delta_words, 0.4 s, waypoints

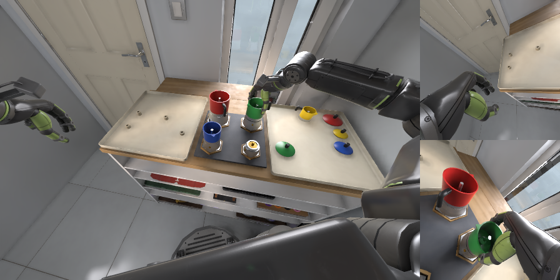R 204 373 501, 0 100 -1, -34 1 94, 72, tips 15 3 125, 24 91 125, 7 91 125, -10 40 59, -21 41 53. L -413 297 270, 1 100 1, 36 1 -93, 31, tips 16 -24 124, 23 -69 125, 6 -70 125, -10 -40 66, -21 -39 59. Base. Camera 501, 0 77 64, 100 0 0

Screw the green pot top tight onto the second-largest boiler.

R down 1 away 1 cw 45 close 15t501515500i499492500m500490499r499502497l500501498 L right 0 close 1t500500500i500500500m500500500r500500500l500500500 B500500500
